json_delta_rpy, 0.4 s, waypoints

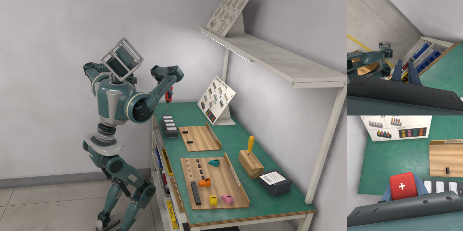R 497 53 238, 54 -15 -83, -27 -96 0, 42. L 319 329 181, 0 0 -100, 100 -3 0, 16. Base. Camera -826 -1495 997, 60 68 -42, 76 -64 5

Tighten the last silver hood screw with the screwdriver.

{"right": {"position": {"x": 13.2, "y": -11.4, "z": -5.6}, "rotation": {"roll": -0.3, "pitch": 0.2, "yaw": -15.1}, "grip": 0.29}, "left": {"position": {"x": -0.4, "y": -0.2, "z": -0.1}}, "base": {"forward": 0.0, "left": -0.1, "turn_left": 0.0}}
